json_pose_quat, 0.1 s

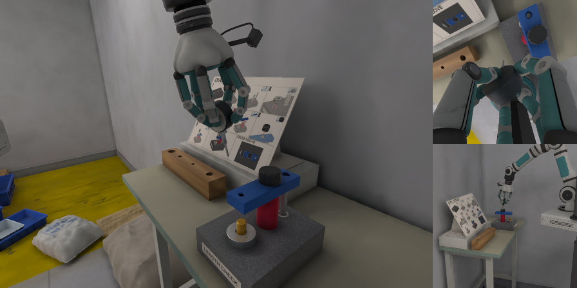R 584 33 256, 22 2 -98, -82 -53 -20, 17, tips 0 -23 147, 33 -11 146, 7 11 145, -7 11 146, -33 -11 146. Camera 470 -358 342, 26 91 -32, 96 -29 -2
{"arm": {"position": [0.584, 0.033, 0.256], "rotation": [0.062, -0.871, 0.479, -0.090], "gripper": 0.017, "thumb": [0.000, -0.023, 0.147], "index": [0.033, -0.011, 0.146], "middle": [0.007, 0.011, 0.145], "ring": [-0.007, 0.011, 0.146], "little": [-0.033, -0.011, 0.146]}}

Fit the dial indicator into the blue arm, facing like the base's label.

{"arm": {"position": [0.587, -0.015, 0.258], "rotation": [0.023, -0.849, 0.527, -0.035], "gripper": 0.002, "thumb": [0.000, -0.009, 0.140], "index": [0.015, -0.006, 0.139], "middle": [0.003, -0.002, 0.138], "ring": [-0.001, -0.005, 0.137], "little": [-0.016, -0.007, 0.139]}}
